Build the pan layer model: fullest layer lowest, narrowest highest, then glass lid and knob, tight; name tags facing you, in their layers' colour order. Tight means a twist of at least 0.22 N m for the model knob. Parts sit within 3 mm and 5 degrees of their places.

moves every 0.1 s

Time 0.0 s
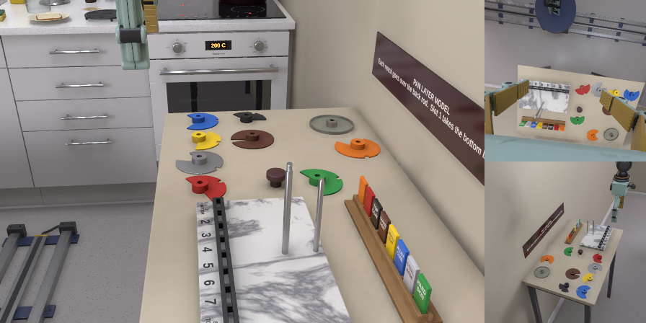C528 R461544422500600500490500600176e368398381

hold
B500503500
B500510499
B500521498
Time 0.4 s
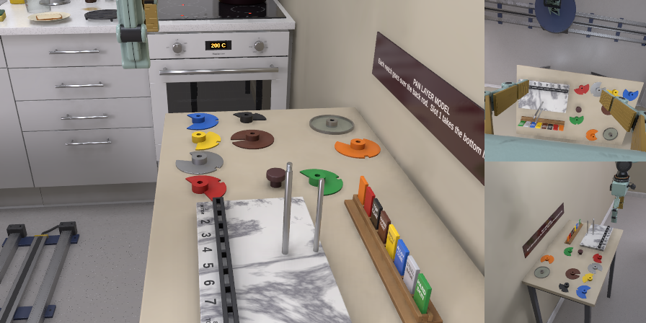C528 R460544424500600500491500600176e368398383

B500532497
B500541496
B500548496
B499555495
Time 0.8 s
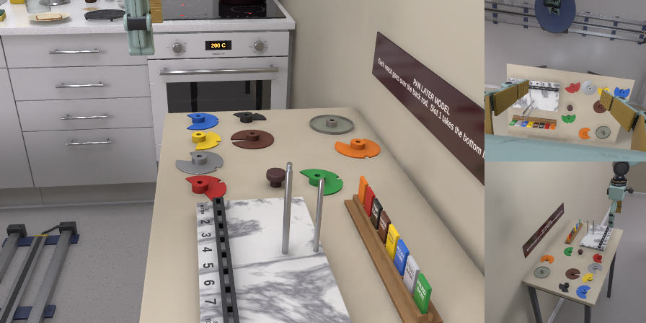C528 R460544441500600500492500600176e367398398

B499560495
B499563495
B499564494
B499563494
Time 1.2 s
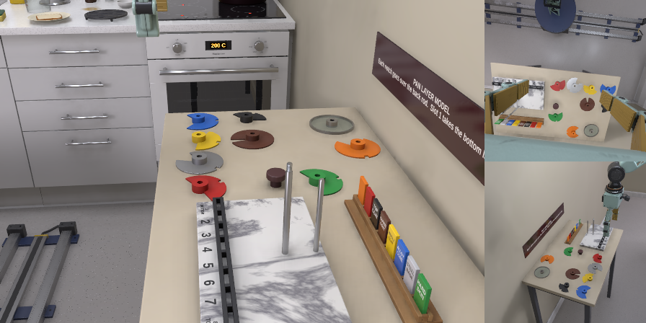C528 R458544465500600500493500600176e365398424

B498561494
B498558495
B498552495
B498545496
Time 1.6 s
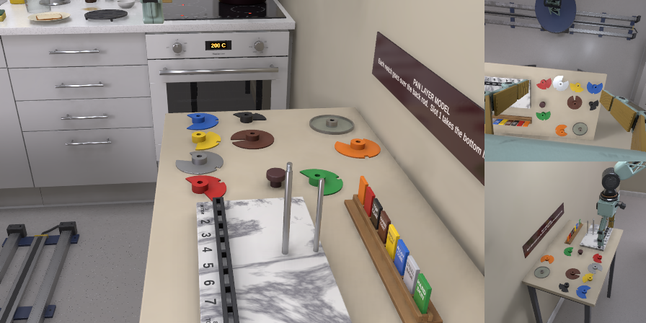C528 R457544487500600500495500600176e363398448

B499536497
B499527498
B499517499
hold
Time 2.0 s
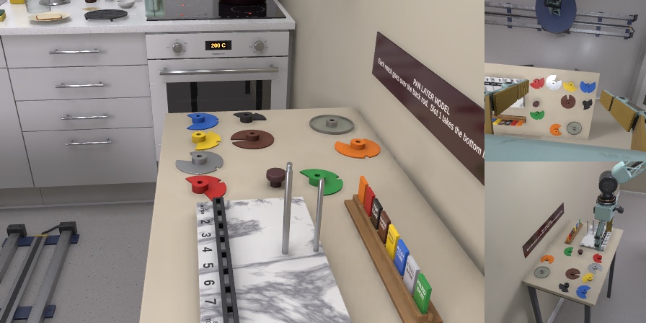C528 R456544496500600500496500600176e362398460

hold
hold
hold
hold
hold
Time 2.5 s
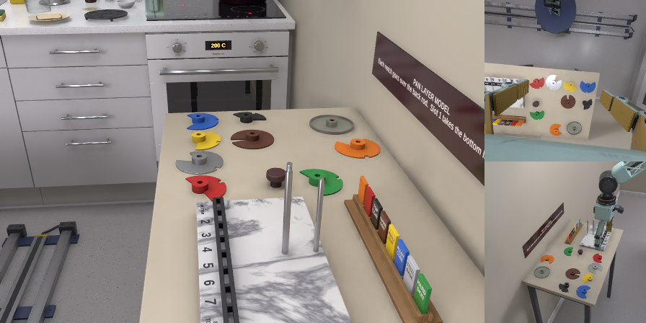C528 R456544496500600500496500600176e362398460

R506507502500501500460
R513517504500502500460
R523529507500502500460
R529537509500503500460
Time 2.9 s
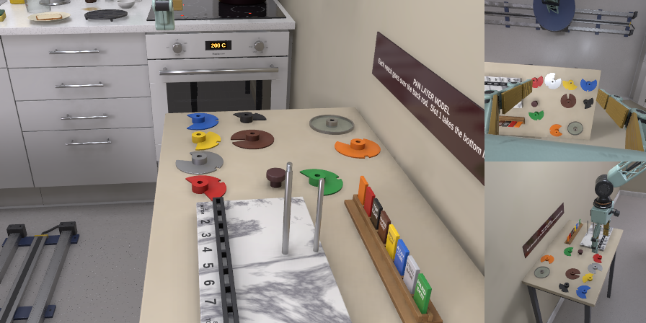C528 R461551497500600500498500600156e369402462

R534543510500504500460
R536545511500505499460
R536545511500505498460
R536545511501504498460
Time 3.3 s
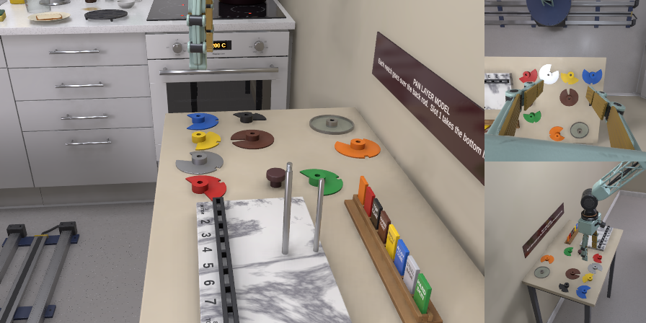C528 R476569502498600499504501600109e389415469

R537546511501504498460
R536545511501504498460
R535545511501504497466
R535544510501504497500
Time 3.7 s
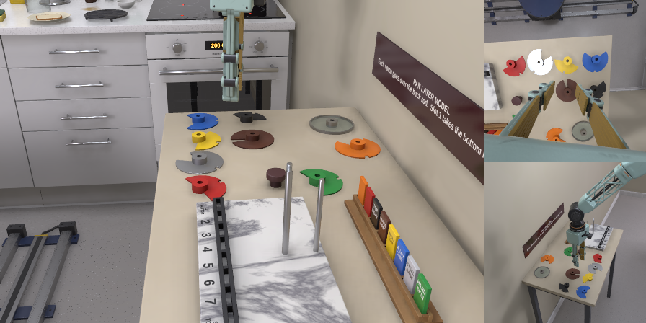C528 R491589506498600500510501599051e407430475

R529542509500503497500
R520539506500502497500
R509530504501501497500
R504520501
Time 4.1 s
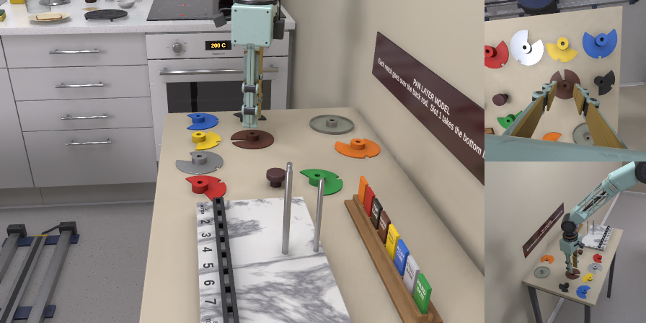C528 R501605509498600499514501599046e418443479

R500510500
hold
hold
hold
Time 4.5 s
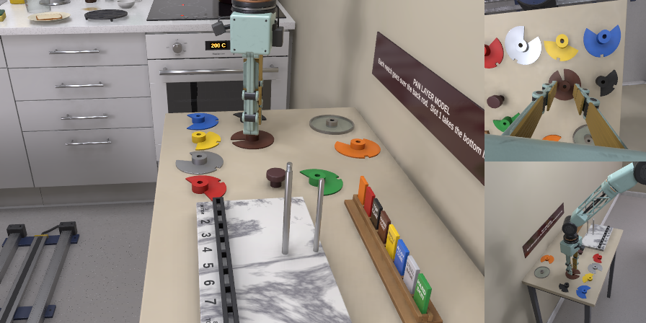C528 R501608509500600500514500599046e419444479

R500505499500501500500
R499510499500502500500
R500513499
R500510500
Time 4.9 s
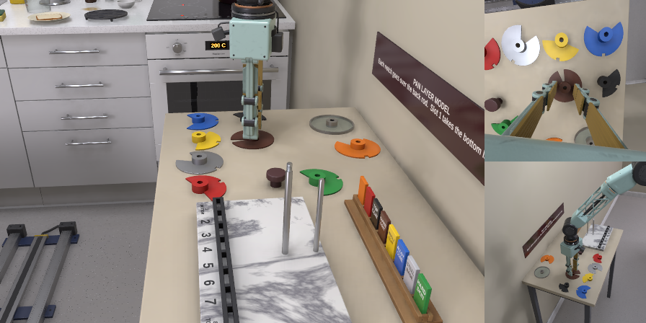C528 R501611509500600500516500599046e420445480

R500506500
hold
hold
R500500500500500500472
hold
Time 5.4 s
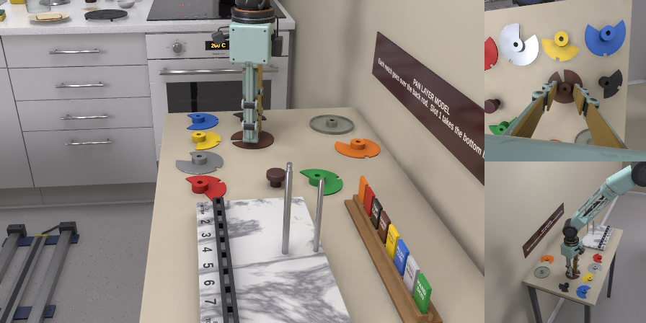C528 R501613509500600500516500599046e421446480

hold
hold
hold
hold
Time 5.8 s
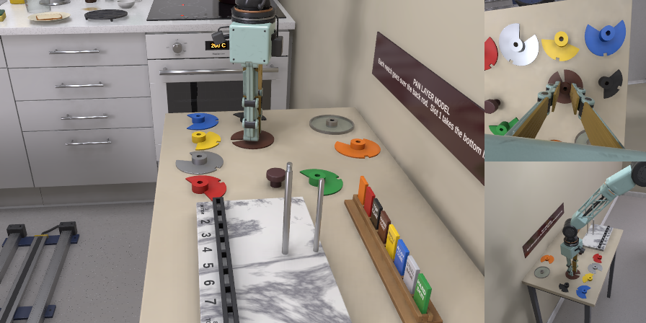C528 R501613509500600500516500599029e421446480

hold
hold
R500490499
R500478498
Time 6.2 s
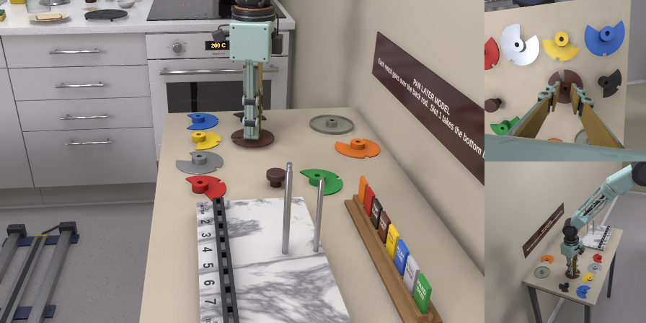C528 R501610509500600500516500599028e420445480

R500467491
R502464481
R504468465500501501500
R505474452500502501500
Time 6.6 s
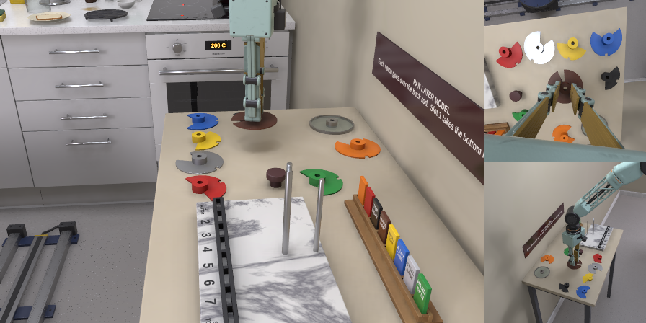C528 R502596498501600500516500599028e415437473

R506478446500502501500
R506478444499502501500
R506478443499502500500
R506479443498502500500
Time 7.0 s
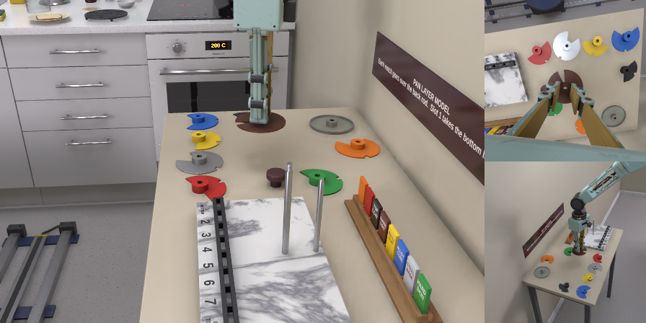C528 R504587474500600502519498598028e412431458

R505478443498502500500
R506478443498502501500
R506478443499502501500
R506479443499502500500
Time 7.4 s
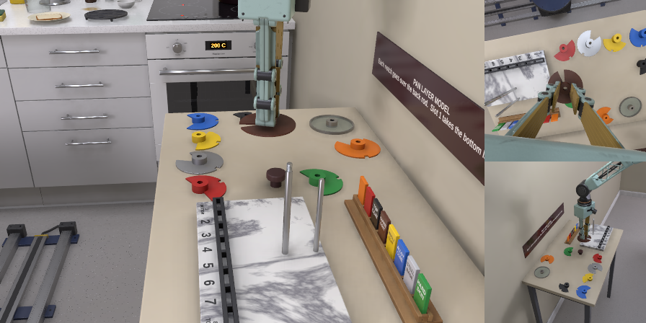C528 R506578452500600501522499598028e410427444

R506479443498502500500
R506478443498502500500
R507479443
R506480443499502500500
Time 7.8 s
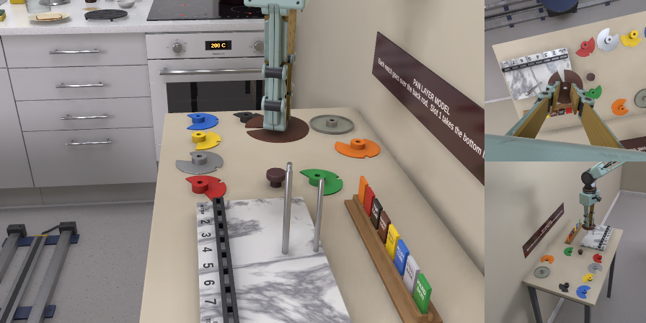C528 R509568424500600501525499597028e408425431

R506483443
R505488444498502500500
R505494453
R504499465498501500500
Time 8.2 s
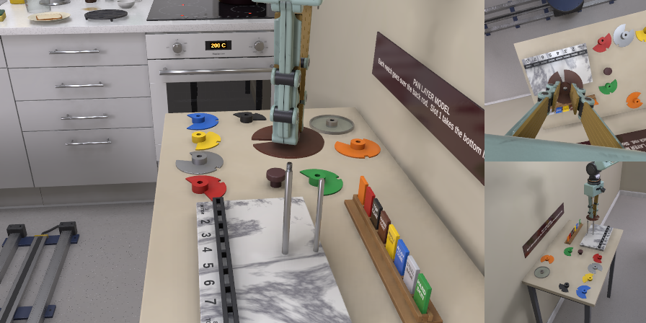C528 R511564403500600501527499596028e408426420

R502506481
R501511492
R501509499
hold
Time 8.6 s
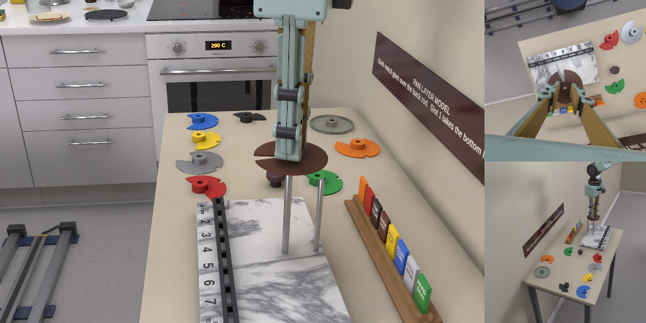C528 R512567399500600500527500596028e409427417

hold
hold
R500507500500501500500
R499513500
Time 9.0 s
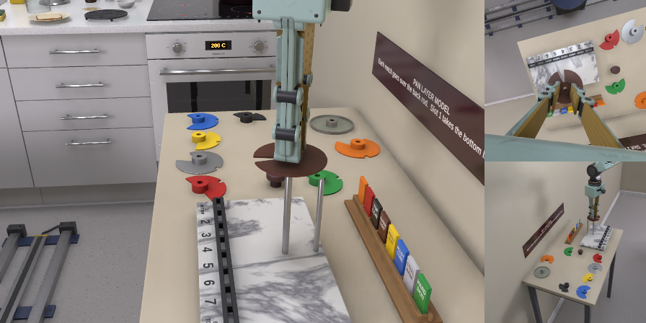C528 R512569399500600500528500596028e409428417

R500517500
R500516500
R500517500
R500519500
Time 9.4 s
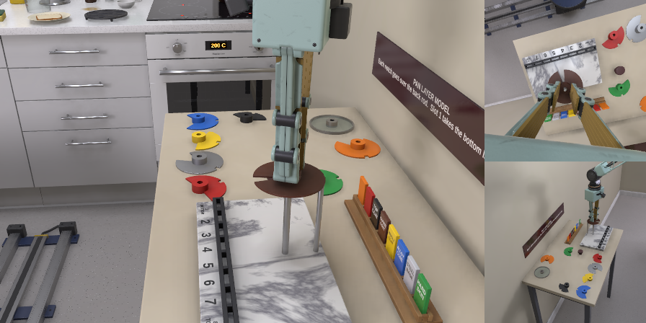C528 R512576399500600500528500596028e412430417

R500526500
R500536500
R500544500
R500545500
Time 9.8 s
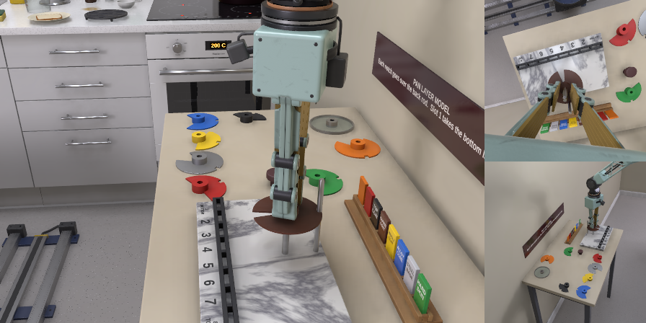C528 R512592399499600500528500596028e418436416

R500541500
R500535500
R500524500
R500515501
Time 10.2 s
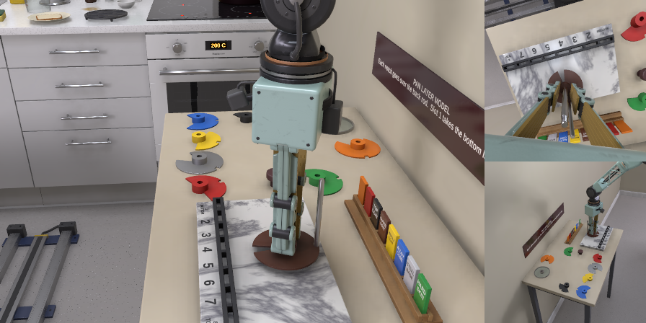C528 R512606399500600500528500596028e424444415

R499507501
R500502500500500500517
hold
hold
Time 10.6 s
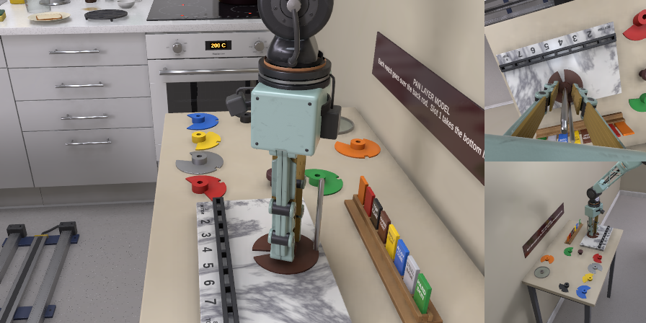C528 R512607399500600500528500596044e425444415

hold
hold
hold
R499489500
R500475500
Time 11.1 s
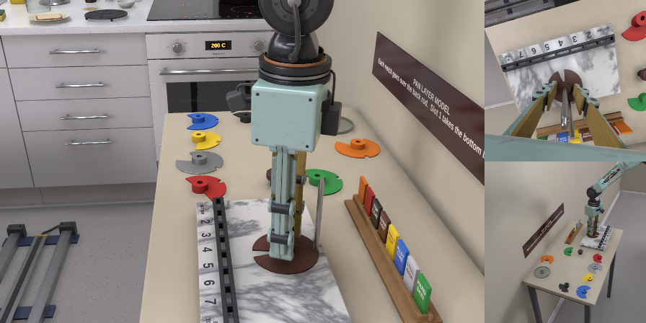C528 R512604399500600500528500596046e424443415

R500457500
R500447500
R500440500
R500439501
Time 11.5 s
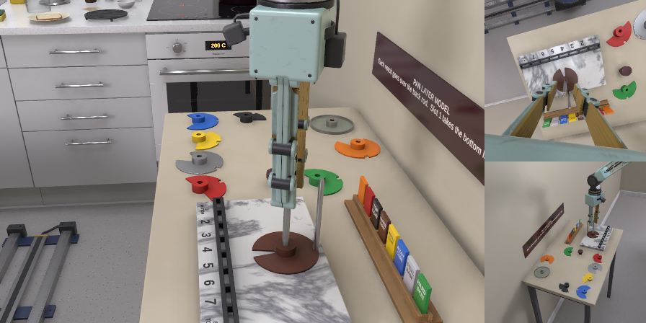C528 R512581399501600499528500596046e415433416

R499448503
R496458507
R492476518
R486492530500499501500
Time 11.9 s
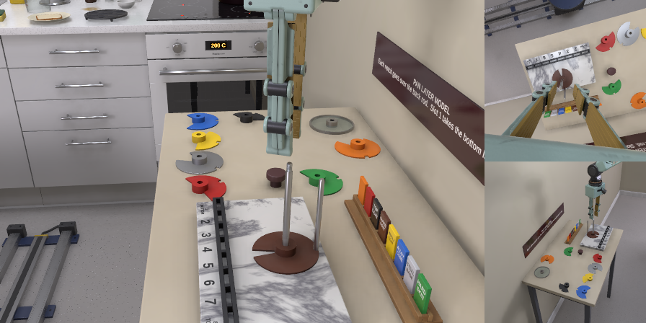C528 R510566403501600500528500596046e407425420

R480507542
R477516550500499501500
R475522553501498501500
R475524553
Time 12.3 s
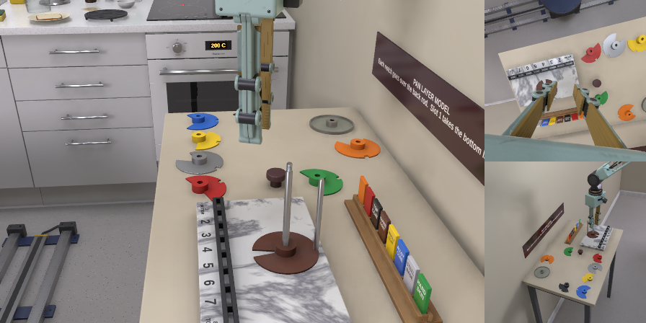C528 R500572423501600499526501597046e403421430

R475525552501499501500
R475525553501498501500
R474526553
R475525552
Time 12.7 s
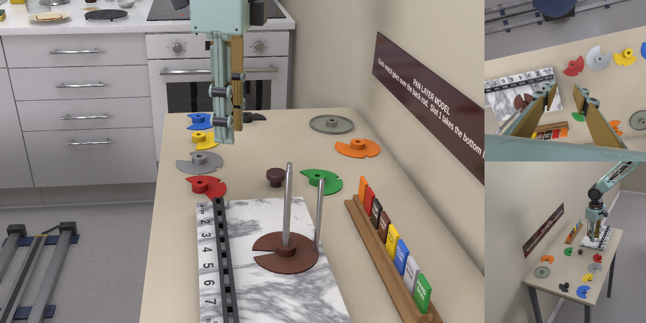C528 R488584448500600498524501597046e401419442

R475525552502499500500
R475525552502498500500
R475525551502498501500
R477525549
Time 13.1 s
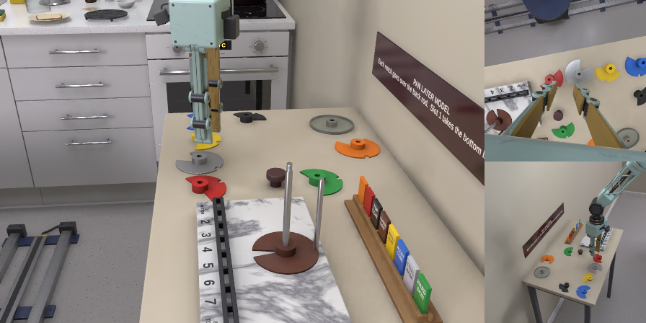C528 R477595470501600499522501598046e401421455

R481525539502499501500
R487525527
R494524514
R498520504
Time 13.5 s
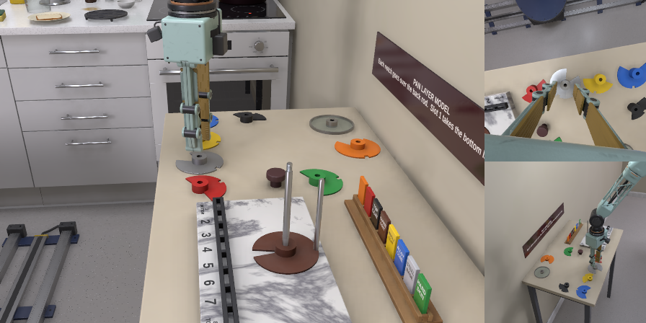C528 R472605481500600499521501598046e404425464

R500512500
hold
hold
R500500499500500500500
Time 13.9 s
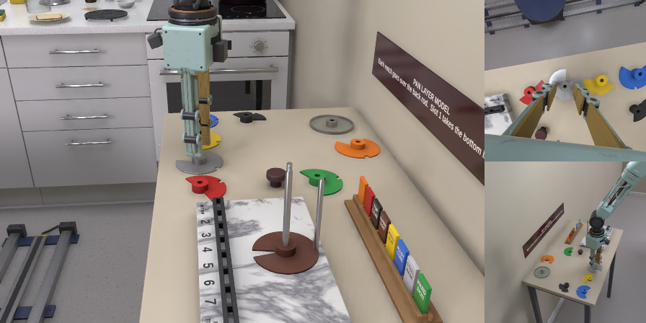C528 R473607480500600500521500598046e406426463

hold
R500500500
R500500500
R500506500
R500512500500499500500
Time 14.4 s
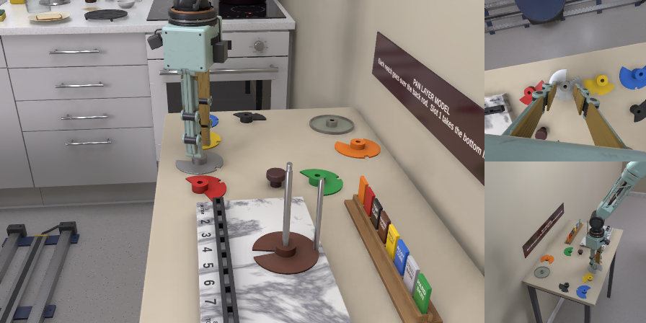C528 R472608480500600500521500598046e407427464

R501514500
R500512500
R500507500
hold
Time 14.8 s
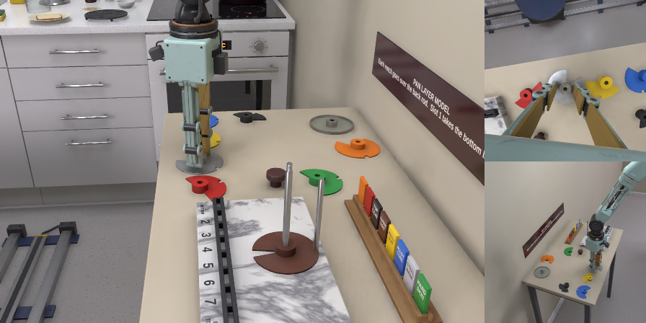C528 R473613480500600500520500598046e410430464

hold
R500500500500500500472
hold
hold
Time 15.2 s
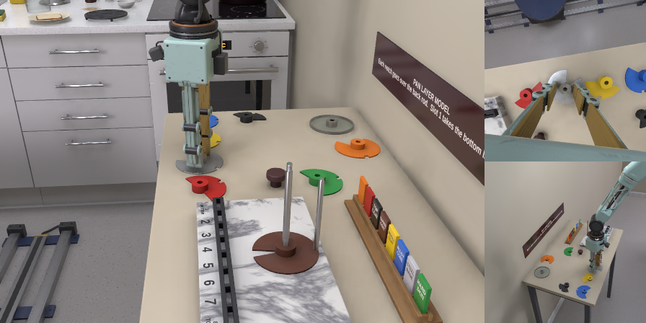C528 R473613480500600500520500598042e410430464

hold
hold
hold
hold
hold
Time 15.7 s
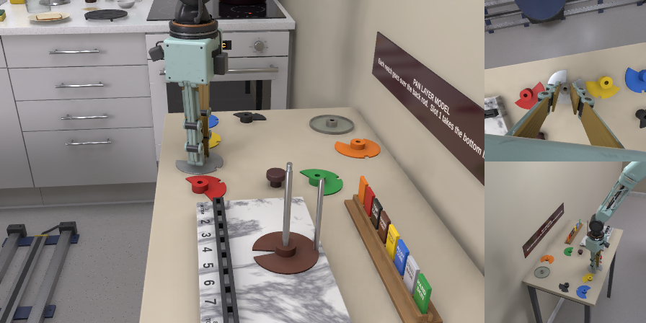C528 R473613480500600500520500598028e410430464

R501488499
R501476498
R504464490500498500500
R510462480500495500500
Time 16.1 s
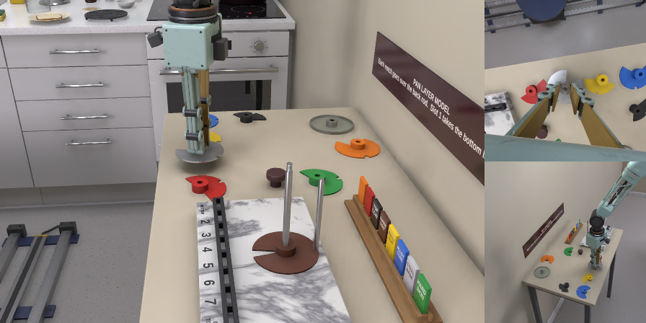C528 R474604479501600500519500598028e405425462

R516464465500491501500
R522470454500488501500
R525473448500487500500
R526473446499487500500
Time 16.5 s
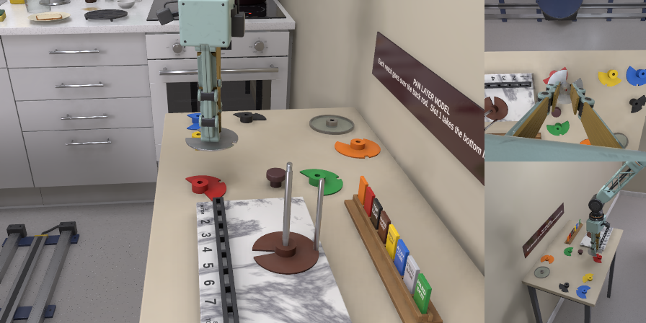C528 R482590461499600501503499600028e401420449

R526472446498487499500
R526473447498487499500
R525473447498487499500
R526473447498487499500
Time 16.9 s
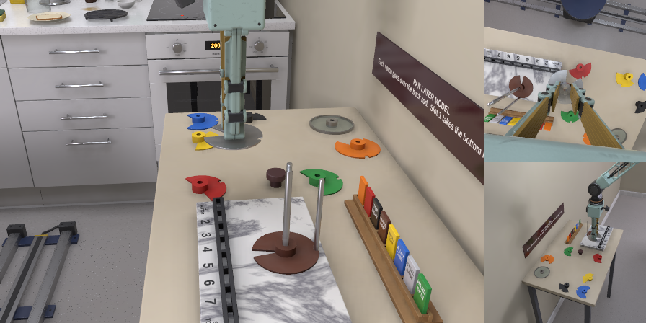C528 R493578438500600501483499599028e401419437

R526473447499487499500
R526473446499486499500
R526477445498486499500
R525484447498487499500
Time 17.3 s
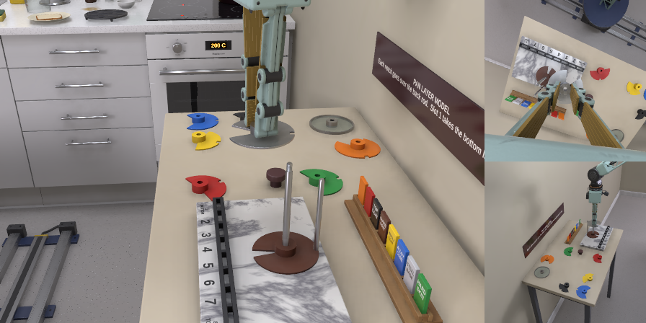C528 R504566415500600502463498593028e403422425

R522492454498490499500
R518498464498492499500
R511506479
R505513491498498499500
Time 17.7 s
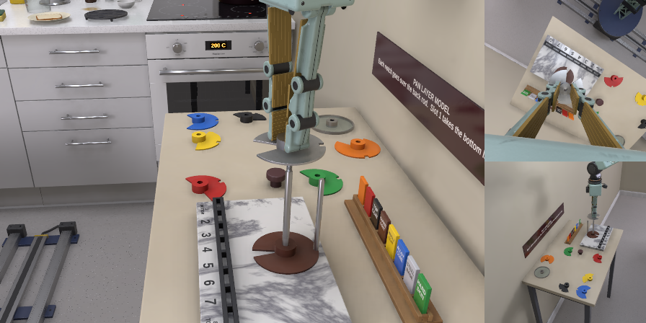C528 R511564400499600501453499588028e408427417

R501510499
R500504501
hold
hold
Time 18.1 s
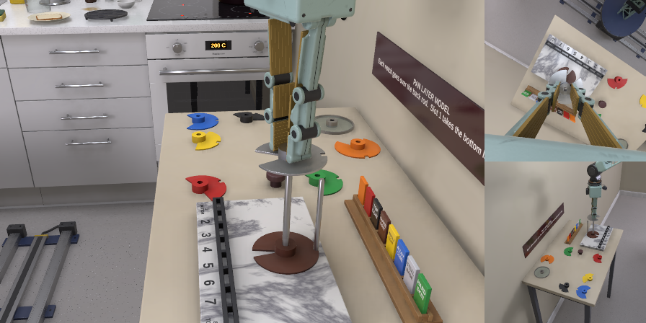C528 R512568399500600500452500588028e409427417

hold
hold
R500506500
R499511500
R499515500
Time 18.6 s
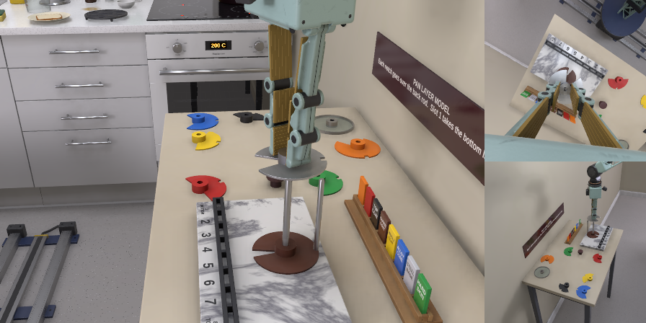C528 R512570399500600500452500588028e410428417

R499515501
R500516501
R500518500
R500524500
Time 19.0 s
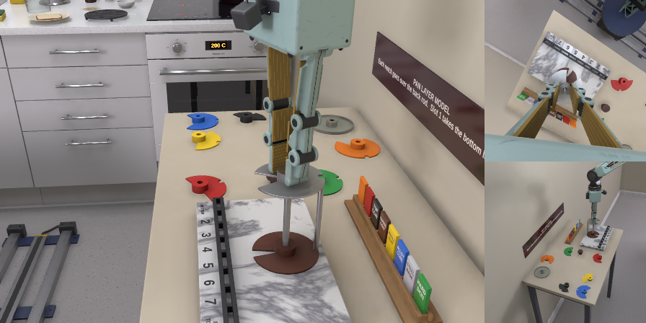C528 R511577399500600500452500588028e412431417

R500531500
R500538500
R500541500
R500538500
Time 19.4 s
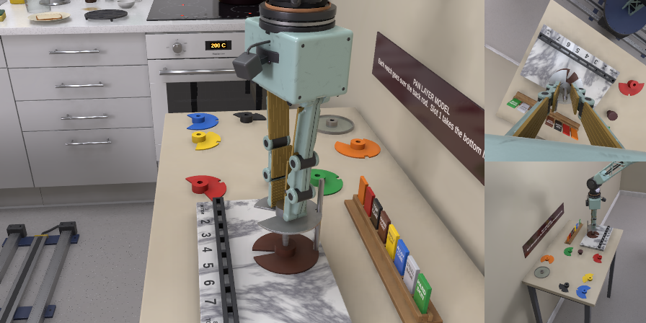C528 R512593399499600500452500588028e419437416

R500531500
R499520500
R500514500
R499506500
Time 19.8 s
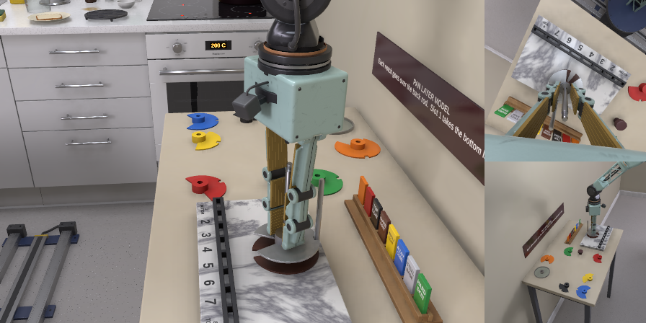C528 R512603399500600500452500588028e423442415

R500502500500500500517
hold
hold
hold
